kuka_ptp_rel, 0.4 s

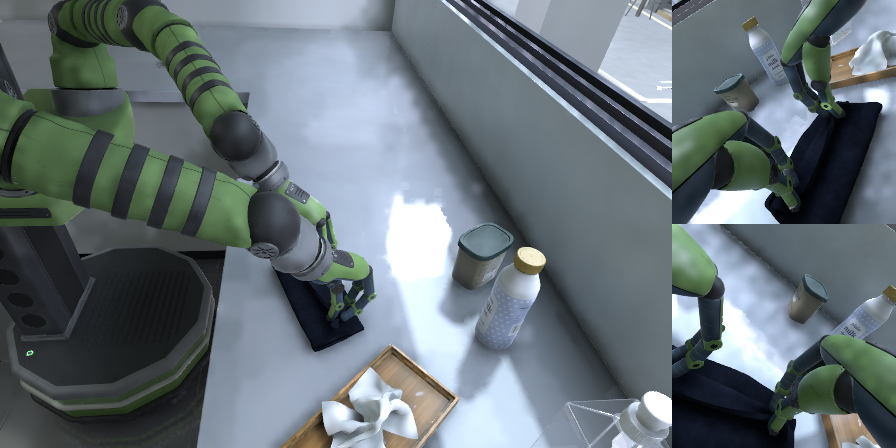R joints 63 45 49 85 -41 30 -26, 671 -551 33, 0 0 -100, 96 26 0, 3, tips 15 33 146, 23 51 144, 7 51 143. L joints -48 87 10 39 -60 46 64, 621 -426 34, 4 -5 -100, -96 29 -6, 4, tips 15 -32 146, 23 -51 144, 6 -52 144. Torso joints 459. Camera 596 -985 587, 11 76 -64, 99 -9 6

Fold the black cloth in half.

R: GRIP(12.2)
R: SET_thumb({thumb_x 0.1, thumb_y -9.5, thumb_z 0.5})
R: SET_index({index_x 0.5, index_y 7.6, index_z 1.2})
R: SET_middle({middle_x 0.1, middle_y 7.6, middle_z 1.3})
L: PTP_REL {A1 -0.01, A2 0.03, A3 0.02, A4 -0.06, A5 0.01, A6 0.02, A7 -0.04}
L: GRIP(11.8)
L: SET_thumb({thumb_x 0.2, thumb_y 7.3, thumb_z 0.5})
L: SET_index({index_x 0.1, index_y -7.1, index_z 0.2})
L: SET_middle({middle_x 0.1, middle_y -7.8, middle_z 1.0})
